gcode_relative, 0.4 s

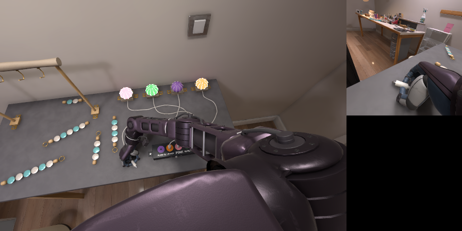R 318 78 798, -45 -7 -89, -16 99 0, 3, tips 15 27 90, 15 47 91, 5 37 59, -8 33 53, -18 33 48. Base. Head -24 62. Camera 110 -27 1531, 43 -19 -88, -40 -91 0

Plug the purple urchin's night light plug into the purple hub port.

G91 G1 X-0.1 Y0.6 Z6.2 A-0.1 B-0.2 C0.0 S0.0
M100 (middle) 0.0 0.0 -0.9
M100 (ring) 0.1 0.4 -1.6
M100 (little) -0.5 1.0 -1.3
